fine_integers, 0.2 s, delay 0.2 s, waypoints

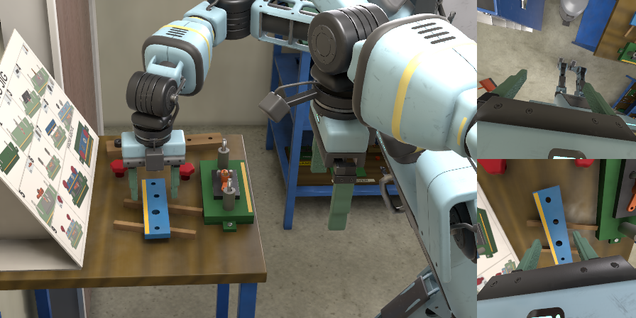R 511 -150 57, 0 0 -100, -100 -7 0, 62. L 285 230 335, 0 0 -100, 0 -100 0, 110. Base. Camera 486 960 876, -10 -83 -56, -100 9 5
51068,-14969,5710,22918,-21466,23,6233,28458,23009,33512,31407,26,18,11000,0,0,0

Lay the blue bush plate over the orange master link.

51051,-15168,3310,22953,-21456,-86,6233,28463,23010,33520,31412,30,16,11000,-4,6,0
